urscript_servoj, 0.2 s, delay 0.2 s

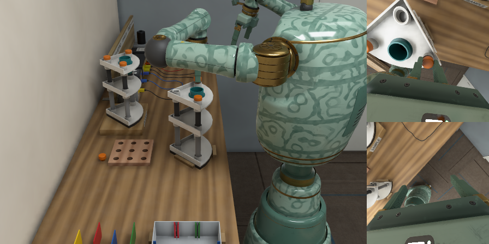R joints 62 61 -36 126 132 -142 107, 419 -309 337, 27 0 -96, 0 -100 0, 110. L joints 96 22 -87 106 129 -114 158, 407 46 287, 0 0 -100, 58 -82 0, 26. Torso joints 390. Base. Camera -344 1190 850, 51 -71 -48, -82 -58 -2
servoj([1.0782, 1.0625, -0.6271, 2.1926, 2.3089, -2.4726, 1.8635]) # right
rq_move(0) # right
servoj([1.6719, 0.3780, -1.5131, 1.8555, 2.2592, -1.9898, 2.7532]) # left
rq_move(194) # left
set_torso([0.390])
set_base([0.000, 0.000, 0.0000])

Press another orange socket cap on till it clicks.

servoj([1.0807, 1.0569, -0.6305, 2.1850, 2.3073, -2.4758, 1.8625]) # right
servoj([1.6227, 0.3834, -1.5257, 1.8549, 2.1946, -1.9648, 2.7313]) # left
rq_move(217) # left
set_base([0.000, 0.000, -0.0001])
